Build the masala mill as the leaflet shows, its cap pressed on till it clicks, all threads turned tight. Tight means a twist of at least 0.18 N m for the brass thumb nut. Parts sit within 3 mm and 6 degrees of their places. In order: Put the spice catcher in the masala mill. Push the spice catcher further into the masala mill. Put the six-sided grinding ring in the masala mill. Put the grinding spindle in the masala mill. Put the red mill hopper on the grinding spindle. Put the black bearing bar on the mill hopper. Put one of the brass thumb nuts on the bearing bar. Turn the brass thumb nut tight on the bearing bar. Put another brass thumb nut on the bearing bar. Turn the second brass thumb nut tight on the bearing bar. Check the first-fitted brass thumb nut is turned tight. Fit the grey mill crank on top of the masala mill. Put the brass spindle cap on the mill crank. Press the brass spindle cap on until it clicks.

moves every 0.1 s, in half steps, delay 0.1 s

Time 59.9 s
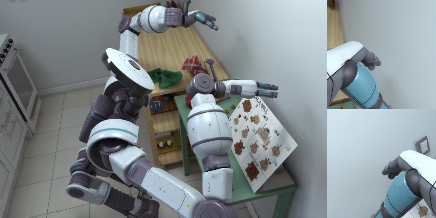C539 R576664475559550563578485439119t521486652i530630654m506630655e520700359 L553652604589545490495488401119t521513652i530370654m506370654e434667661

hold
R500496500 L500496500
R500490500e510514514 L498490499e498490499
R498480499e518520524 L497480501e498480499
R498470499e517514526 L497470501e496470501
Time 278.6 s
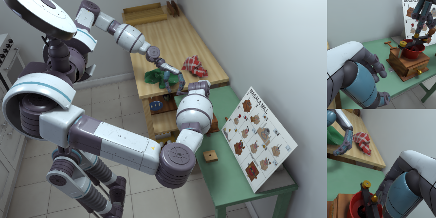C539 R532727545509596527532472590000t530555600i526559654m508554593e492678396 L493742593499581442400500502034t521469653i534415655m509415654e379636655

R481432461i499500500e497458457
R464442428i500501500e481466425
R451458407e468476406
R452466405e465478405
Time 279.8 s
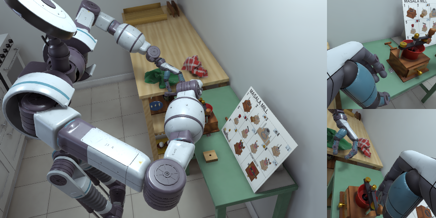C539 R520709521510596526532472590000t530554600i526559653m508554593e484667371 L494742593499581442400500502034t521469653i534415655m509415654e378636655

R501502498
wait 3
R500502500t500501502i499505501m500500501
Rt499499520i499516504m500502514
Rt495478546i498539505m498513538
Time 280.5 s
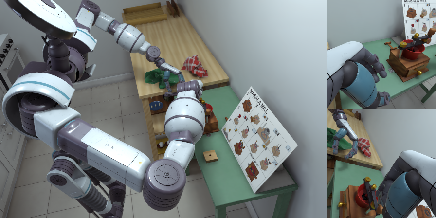C539 R520709521510596526532472590000t530554600i526560654m508554593e484667371 L494742593499581442400500502034t521469653i534415655m509415654e379636655

Rt493444549i503560500m497548555
Rt494440530i504553497m498571543
Rt497457506i505533495m500560519
Rt499481498i503516496m501529503
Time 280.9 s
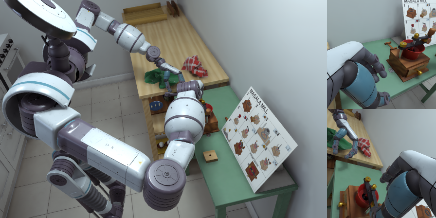C539 R520709521510596526532472590080t523506655i527614658m505599652e484667371 L494742593499581442400500502034t521469653i534415655m509415654e379636655

Rt499492498m500510500
hold
hold
hold
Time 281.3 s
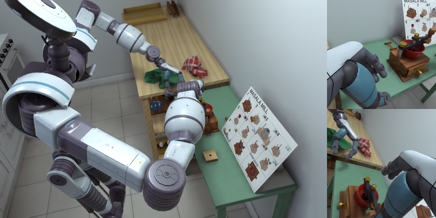C539 R520709521510596526532472590119t521487652i530629654m506630655e484667371 L494742593499581442400500502034t521469653i534415655m509415654e379636655

hold
hold
hold
hold
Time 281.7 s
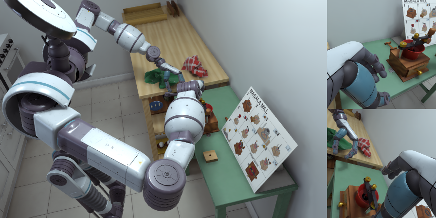C539 R520709521510596526532472590119t521486652i530629654m506630655e484667371 L494742593499581442400500502034t521469653i534415655m509415654e379636655

hold
hold
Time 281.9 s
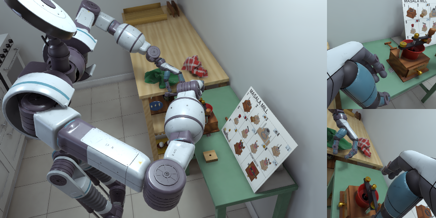C539 R520709521510596526532472590119t521486652i530629654m506630655e484667371 L494742593499581442400500502034t521469653i534415655m509415654e379636655

hold
hold
hold
hold
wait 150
done
